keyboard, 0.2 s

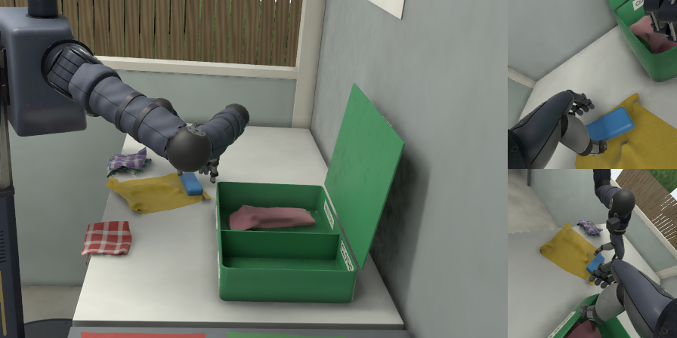R -72 694 1570, 0 100 0, -49 0 87, 47, tips 15 16 125, 21 78 125, 4 78 125, -13 78 122, -27 81 109. L -127 774 1764, -1 100 -1, -93 -1 -38, 67, tips 15 -7 125, 21 -88 126, 4 -90 125, -13 -89 122, -27 -89 109. Base. Camera 832, 3 39 92, 100 -8 0

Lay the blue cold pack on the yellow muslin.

R> x1 L> a3 f9 s4 e2 thumb 0 8 -1 index 0 -3 -1 middle 0 -1 0
